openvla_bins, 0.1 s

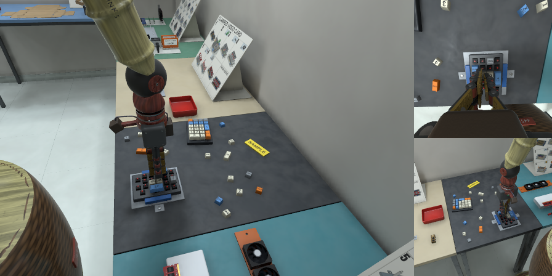R -135 91 674, -4 78 63, 27 61 -74, 4. Camera 552, 5 -78 -62

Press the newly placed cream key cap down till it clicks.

128 122 125 128 129 129 55
